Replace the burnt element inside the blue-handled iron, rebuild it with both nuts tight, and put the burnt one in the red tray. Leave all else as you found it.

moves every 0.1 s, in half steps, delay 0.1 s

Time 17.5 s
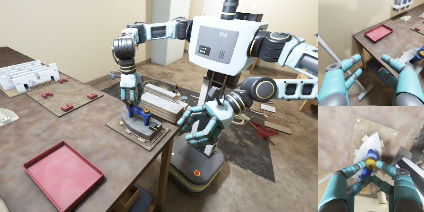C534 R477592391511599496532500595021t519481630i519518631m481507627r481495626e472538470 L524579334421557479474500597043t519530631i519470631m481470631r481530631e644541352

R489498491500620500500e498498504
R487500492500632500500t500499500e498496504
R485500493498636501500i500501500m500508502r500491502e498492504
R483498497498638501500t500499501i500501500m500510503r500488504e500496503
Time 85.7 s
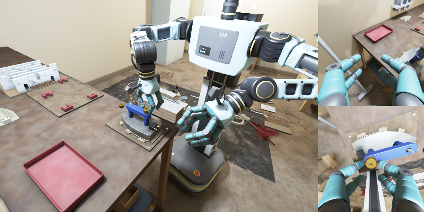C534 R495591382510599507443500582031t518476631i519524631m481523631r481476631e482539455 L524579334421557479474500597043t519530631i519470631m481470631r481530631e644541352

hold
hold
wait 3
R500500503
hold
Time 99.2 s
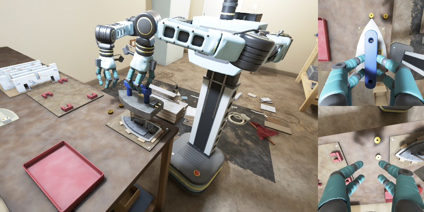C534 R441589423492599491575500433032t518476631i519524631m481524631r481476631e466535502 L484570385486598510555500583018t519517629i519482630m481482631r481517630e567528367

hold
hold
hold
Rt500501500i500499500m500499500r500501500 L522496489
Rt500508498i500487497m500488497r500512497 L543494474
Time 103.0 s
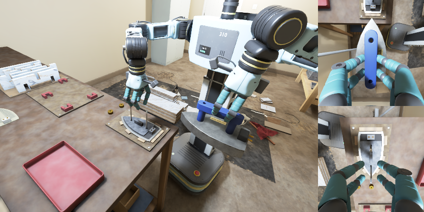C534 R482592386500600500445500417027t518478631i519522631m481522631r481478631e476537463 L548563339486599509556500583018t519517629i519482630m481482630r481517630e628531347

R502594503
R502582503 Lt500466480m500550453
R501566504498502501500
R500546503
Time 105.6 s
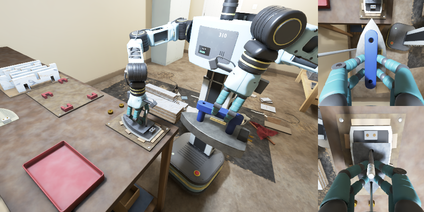C534 R482610386500600500444500417004t519491630i519512631m481511631r481491631e477546463 L547563339486599509556500583018t519517630i519482630m481482630r481517630e628531346

R501416504
R500414503
R500416503
R501418504 L501496504
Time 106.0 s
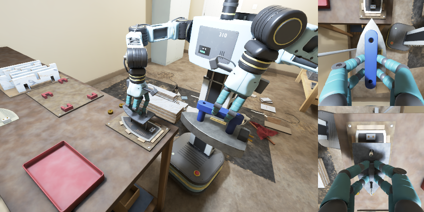C534 R482597386500600500444500417004t519491630i519512631m481511631r481491631e476540463 L547563339486599509556500583018t519517630i519482630m481482630r481517630e628531347

R502430503
R502444503
R502466503
R501482504
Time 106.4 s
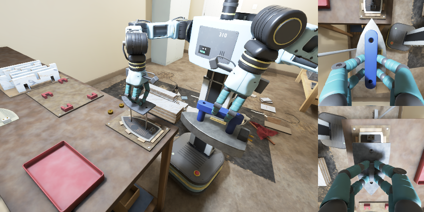C534 R482586386500600500444500417004t519491630i519512631m481511631r481491631e475535463 L547563340486599509556500583018t519517630i519482630m481482630r481517630e628531347

hold
Li500549453m500550452
hold
R499496506500498500500
R484494516500486500500
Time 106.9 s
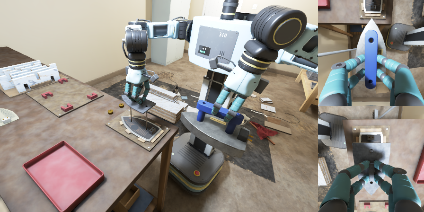C534 R482585386500600500444500417004t519491630i519512631m481511631r481491631e475534463 L547563340486599509556500583018t519517630i519483630m481482630r481517630e628531347

R466494532500470500500
R437492553500448500500
R417492569500432500500e469498564
R404496579500422500500e470496571
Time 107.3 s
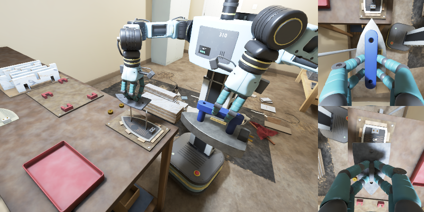C534 R475584391500600500462500407004t519491630i519512631m481511631r481491631e473535467 L547563339486598510556500583018t519517630i519483630m481482630r481517630e628531347

R401500581500418500500t500535473m500451449r500547450e474498570
R401508581500416500500e479502567
R401516581500416500500e484506563
R401530581500416500500e487510558
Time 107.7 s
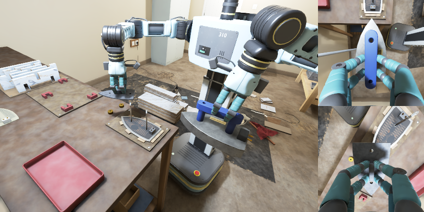C534 R458586405501600500510499401004t519491630i519512631m481511631r481491631e468534480 L547563340486599509556500583018t519517630i519483630m481482630r481517630e628531347

R402544580500416500500
R407564576500420500500
R414580572500424500500
R420590567498430501500
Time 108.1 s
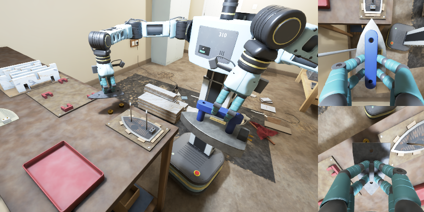C534 R441595418502600500556499417004t519491630i519512631m481511631r481491631e466537490 L547563340486599509556500583018t519517630i519483630m481482630r481517630e628531347

R427590562498436501500
R446580548498452501500
R464568533498468501500 Lt500467481
R484552516
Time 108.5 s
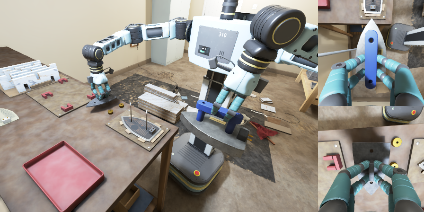C534 R429610428502600499581498441004t519491630i519512631m481511631r481491631e466543494 L547563340486599509556500583018t519517630i519483630m481482630r481517630e628531347

R496540505501492502500
R503530500501498502500t500535474r500547449
R504520499
R504510502
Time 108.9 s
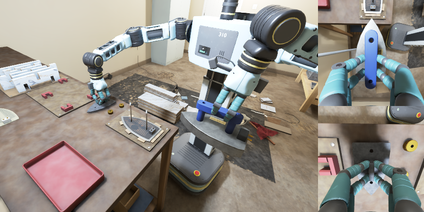C534 R427618429502600500584498445004t519491630i519512631m481511631r481491631e467547492 L547563340486599509556500583018t519517630i519483630m481482630r481517630e628531347

hold
hold
hold
hold
hold
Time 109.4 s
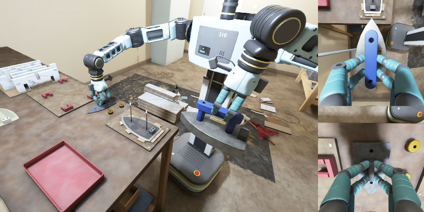C534 R427620429502600500584498445004t519491630i519512631m481511631r481491631e467548492 L547563340486599509556500583018t519517630i519483630m481482630r481517630e628531347

hold
R504494499
hold
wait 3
R503498500t500520489i500469480m500468479r500531479
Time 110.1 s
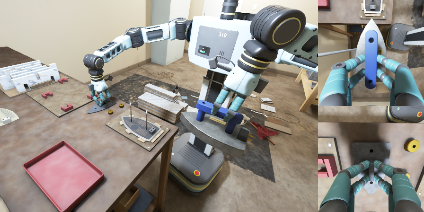C534 R428619428502600500584498445004t519491630i519512631m481511631r481491631e467548492 L547563340486599509556500583018t519517630i519483630m481482630r481517630e628531347

Rt500499500i500499500m500499500r500499500
Rt500498500i500502500m500502500r500498500
Rt500496500i500504500m500504500r500496500
Rt500492500i500509500m500509500r500491500
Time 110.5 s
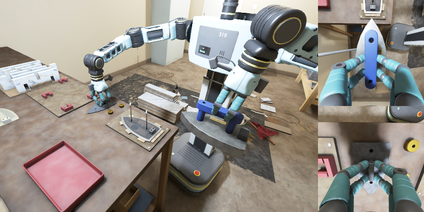C534 R428619428502600500584498445009t519489631i519514631m481513631r481488631e467548492 L547563340486599509556500583018t519517630i519483630m481482630r481517630e628531347

Rt500490500i500509500r500490500
Rt500493500i500505500m500505500r500493500
Ri500501500r500497500
hold
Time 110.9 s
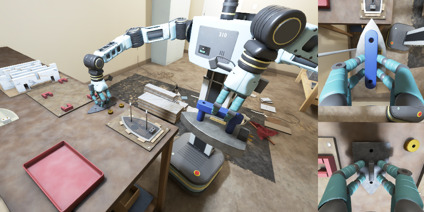C534 R428619428502600500584498445026t519479631i519522631m481521632r481479631e467548492 L547563340486599509556500583018t519517630i519483630m481482630r481517630e628531346

hold
R502470503t500503499i500494498m500493498r500507498e497480502 Lm500549451
R506438501501496502500t500516494i500474489m500473488r500526488
R523398491509478509500t500505499i500490497m500490497r500510497
R546376479518454519500t500517493i500474487m500474486r500526487
R575376464530426532500t500493504i500512505m500512505r500489505
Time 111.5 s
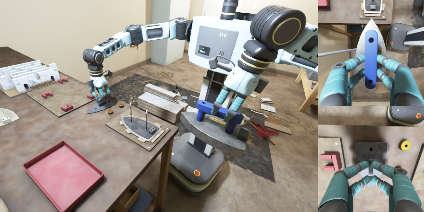C534 R429611428500600501586500448001t519489627i519506626m481506626r481493626e466543493 L547563340486599509556500583018t519517630i519483630m481483630r481517630e628531346

R597388453537406542500r500488505
R609406446544392547500i500515506e506448447 Le497502500
R612420444546388551500e510450439
R614432446546386553500e516452432
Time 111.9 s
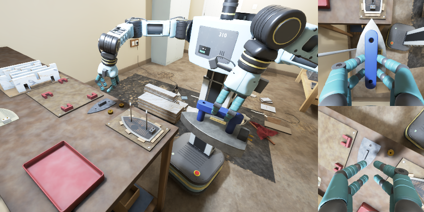C534 R442591421474596514596527497016t519483631i519515630m481515631r481485630e466534490 L547563340486599509556500583018t519517630i519483630m481483630r481517630e628531346

R615444447544388555500e520456432 Le497494500
R616456449544388555500
R616466449542390556500
R616478449539390558500
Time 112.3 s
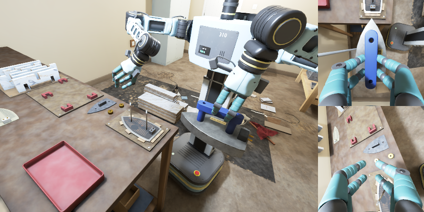C534 R461581411437577506562545564020t519482631i519518631m481518631r481482631e469526479 L547563340486599509556500583018t519517630i519483630m481483630r481517630e628530347

R618490448536390560500
R618504448533390563500
R619518447528392563500
R621534446522392565500
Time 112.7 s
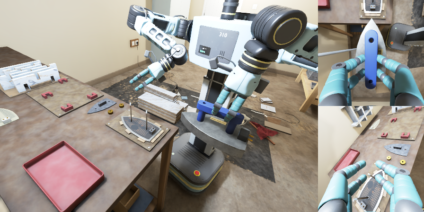C534 R481578401419552472491536593020t519482631i519518631m481518631r481482631e475520466 L547563340486599509556500583018t519517630i519483630m481483630r481517630e628530347

R618548445518394566500
R600572451511410556500
R573590458506430543500
R536600467502458523500
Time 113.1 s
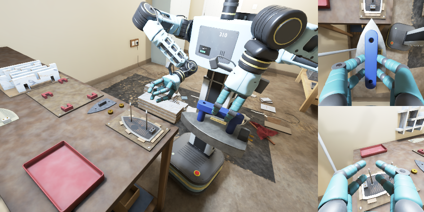C534 R499583391431530434434512574020t519482631i519518631m481518631r481482631e485518453 L548563340486599509556500583018t519517630i519483630m481483630r481517630e628530347

R508600477e513582476
R494584485501494502500e490586500 Le497498500
R490566493e480580514
R492538499e483550514
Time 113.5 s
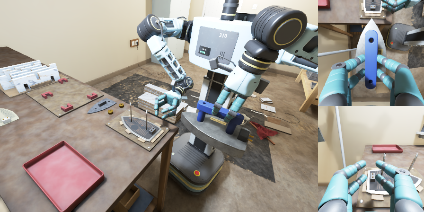C534 R506601384446522419417500555020t519482631i519518631m481518631r481482631e490531446 L547563339486599509556500583018t519517630i519483630m481483630r481517630e628531347

Re493526507
hold
hold
R498498501
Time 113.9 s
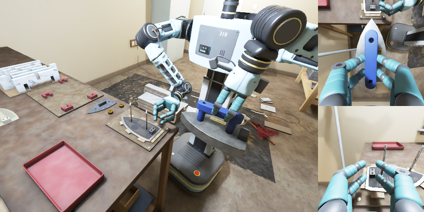C534 R505606384446522419417500555020t519482631i519518631m481518631r481482631e488537448 L547563340486599509556500583018t519517630i519483630m481483630r481517630e628529347

hold
R494504499
R492510496e491516509
R487518489500498500500e488528514
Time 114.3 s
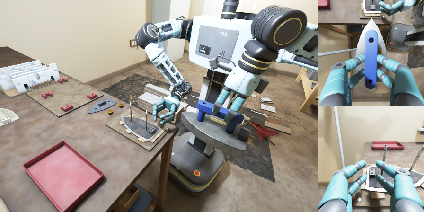C534 R504606383446523419417500555020t519482631i519518631m481518631r481482631e488537448 L547563340486599509556500583018t519517630i519483630m481483630r481517630e628529347

R484524484e482540523
R482524481499498498500e485536520
R483522483499498498500e488532518
R484516484e492522513
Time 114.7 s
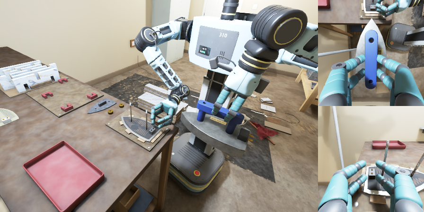C534 R502610380446523419416500555020t519482631i519518631m481518631r481482631e485542451 L547563340486599509556500583018t519517630i519483630m481483630r481517630e628530347

R487510485e492520513
R488504487e492516513 Lt500467482r500451456
R493504490e494518512
Re496510508
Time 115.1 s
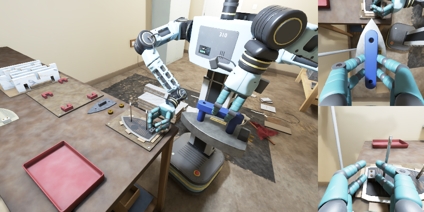C534 R500613377447523418416500554020t519482631i519518631m481518631r481482631e484546453 L548563340486599509556500583018t519517630i519483630m481483630r481517630e628530347

hold
R500498503
hold
hold
hold
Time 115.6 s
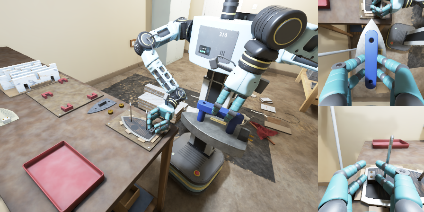C534 R499613376447523418416501554020t519482631i519518631m481518631r481482631e484548454 L547563340486599509556500583018t519518630i519483630m481483630r481517630e628530347

hold
R498500504
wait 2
R498498504
hold
Ri500502500
Rt500506500i500496501m500495500r500505500
R498500501500502500500
R496502498498504501500t500506500i500496500m500495500r500505500e501516504
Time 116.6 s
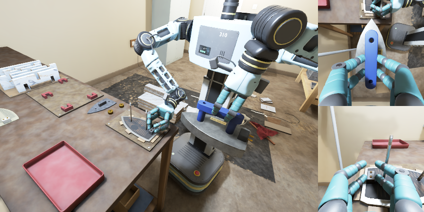C534 R498613376447523418416501554015t519485631i519515631m481516631r481484631e483547454 L547563340486599509556500583018t519518630i519483630m481483630r481517630e628530347

R499504498t500506500i500494500m500500499r500500499e500522507
Rt500506500i500494500e499520508
R498500501500502500500t500506500i500495500
Rt500505500i500494500m500499500
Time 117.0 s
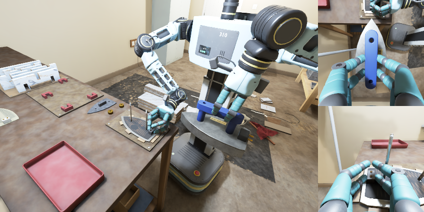C534 R498614376446522419417500556001t519492631i519509631m481516631r481484631e483550455 L547563340486599509556500583018t519518630i519483630m481483630r481517630e628530347

Rt500503498i500495497m500494498r500506498
Rt500511493i500481490m500480492r500520492
Rt500506496i500489494m500488496r500512496
Rt500501499i500497498m500496499r500504499
Ri500498499
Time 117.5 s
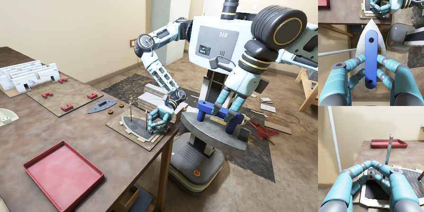C534 R498614376445522419417500556000t519495630i519506630m481515631r481485630e483550456 L547563340486599509556500583018t519518630i519483630m481483630r481517630e628530347

Rt500501500i500498499
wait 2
Rt500500499i500499499m500496499r500504499
Rt500497500i500503500m500496500r500504500
R501496502502500503500t500495500i500504500
R501492502505500507500i500504501r500505500
R501482502506500508500m500495499r500506499
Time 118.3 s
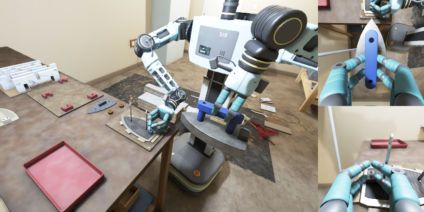C534 R498613376445522420417500556002t519491631i519509630m481515632r481484632e483550455 L547563340486599509556500583018t519518630i519483630m481483630r481517630e628530347

R501472502504500509500m500494499r500507499
R501462502503500508500m500493498
R500454503m500492498r500508498
R500444503m500491498
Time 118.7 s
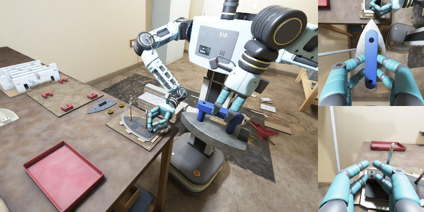C534 R498611376444522420417495556007t519489631i519511631m481516632r481485632e483547455 L547563340486599509556500583018t519518630i519483630m481483630r481517630e628530347

R500440503501500502500m500490497r500509497
R501436502m500489496
R500436503m500488496r500510497
R501434502m500487495r500511496
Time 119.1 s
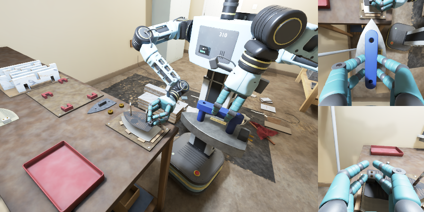C534 R498600376444523420418493556007t519489631i519511631m481515633r481485632e481541456 L547563340486599509556500583018t519518630i519483630m481483630r481517630e628530347

R500436503m500487495
R500436503m500486495r500512496
R498436501m500486494r500513495
R490436493m500485494r500514495
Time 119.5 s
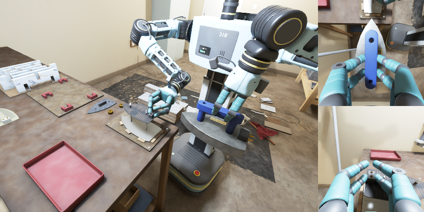C534 R498589376444523420418492556007t519489631i519511631m481515633r481485633e479534458 L547563340486599509556500583018t519518630i519483630m481483630r481517630e628530347

R479442481497498500500m500484493r500514494
R456460455497496495500r500515494
R433482434495496493500m500483493
R417496419495494493500r500516493
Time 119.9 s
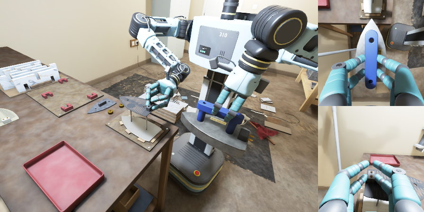C534 R495580372445522420417494555007t519488631i519511631m481514632r481485632e477528461 L548563340486599509556500583018t519518630i519483630m481483630r481517630e628530347

R413502417495494493500m500482493r500517493
R426502430495494493500m500482492r500518492
R444500446m500481492
R467500472m500481491r500519491
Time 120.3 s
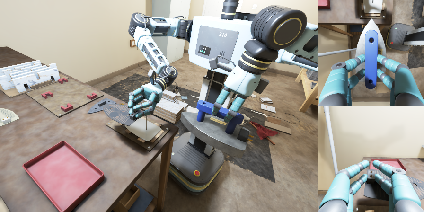C534 R483579359447523418416498553007t519488631i519511631m481514632r481485632e477529461 L547563339486599509556500583018t519518630i519483630m481483630r481517630e628530347

Rm500480491
Rr500520491
Rm500479490
Rr500521491
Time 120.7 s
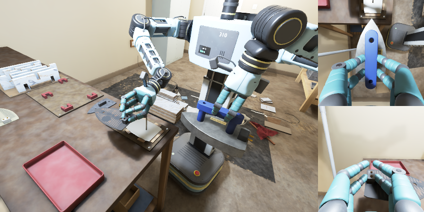C534 R477580354449523417415500552007t519488631i519511631m481514632r481486632e477530460 L548563340486599509556500583018t519518630i519483630m481483630r481517630e628530347

Rm500478489r500521490
R501498504r500522490
R500498507m500477489r500523489 B501501501
R498498511 B502501502
R496498515m500476488r500524488 B503502503
R493498517500502500500 B503503504
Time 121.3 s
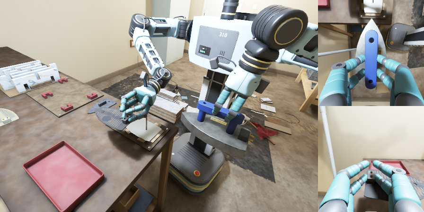C534 R477580354449523417415500552007t519488631i519511631m481514632r481486632e477530460 L548563339486599509555500583018t519518630i519483630m481483630r481517630e628530346

R494498522r500525488 B504504504
R493498525m500475487r500525487 B505504505
R494498529500502500500m500474487r500526487 B505504505
R490498531500504500500 B506505506
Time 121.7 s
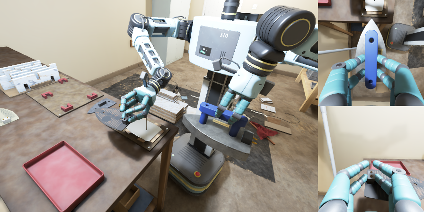C534 R477579353450523417414500552007t519488631i519511631m481514632r481486632e475529459 L549563336485599509554500584018t519518630i519483630m481483630r481517630e630530345

R490498534m500474486r500527486 B506505507
R491498536498504501500m500473486 B507506508
R488500538498504501500r500528486 B507506508
R487498541500504500500m500472485r500528485 B508507508
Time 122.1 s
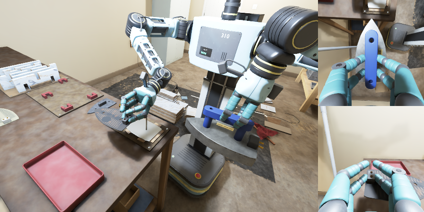C534 R478580353450523417414500552007t519488631i519511631m481514632r481486632e473529457 L551563332485599509553500585018t519518630i519483630m481483630r481517630e632530342

R486498542500504500500r500529485 B508507508
R487498544500504500500m500471484 B508507509
R487498544500504500500r500530484 B508507509
R488498545500506500500 B508507509
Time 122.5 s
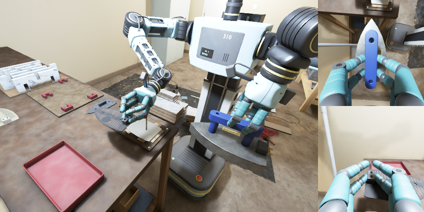C534 R478580353450522416414500551007t519488631i519511631m481514632r481486632e471528455 L554563327485599509551500586018t519518630i519483630m481483630r481517630e634530339

R488498545m500470483r500531483 B509507509
R487500547500504500500 B509507509
R485500545500504500500m500469483 B509507509
R485498545500504500500m500469482r500532482 B508507509
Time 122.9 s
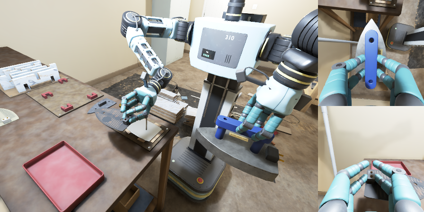C534 R478579353450523416414500551007t519488631i519511631m481514632r481486632e468527452 L558563322485599508548500588018t519518630i519483630m481483630r481517630e637530336

R487498544498504501500m500468482 B508507509
R487498544498506501500m500468481r500533481 B508507509
R487498541 B508506508
R488498538500504500500m500467481r500534481 B507506508
